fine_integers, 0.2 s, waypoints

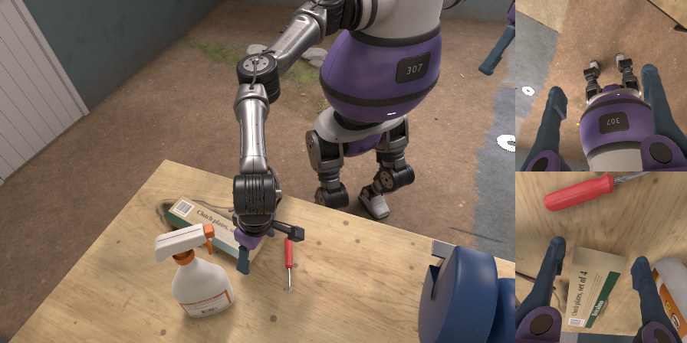R 535 -644 39, -7 -6 -100, 63 -78 0, 89. L 444 -24 282, 0 0 -100, 0 -100 0, 100. Camera 872 -696 666, -65 15 -74, 31 95 -9
53535,-64422,3859,29312,10346,-1316,8900,44417,-2434,28241,31409,12,-13,10000

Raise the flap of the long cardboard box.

53574,-64428,2658,29368,10372,-1111,8900,44428,-2437,28236,31411,12,-16,10000
